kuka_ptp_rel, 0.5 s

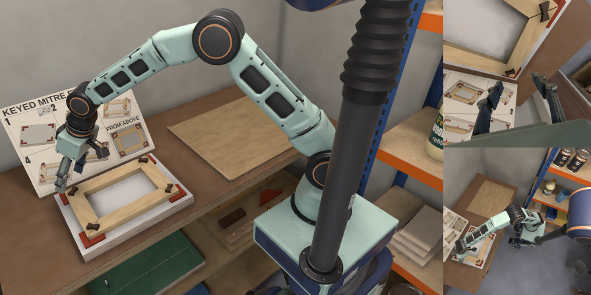R joints -37 38 8 83 -6 33 5, 533 473 139, 31 32 -90, -66 75 4, 76. Torso joints 358. Base. Camera -281 518 732, 65 -46 -60, -60 -80 -4

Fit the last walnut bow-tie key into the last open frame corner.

PTP_REL {A1 -7.34, A2 -10.65, A3 -3.06, A4 9.72, A5 2.35, A6 4.34, A7 16.60}
GRIP(109.8)
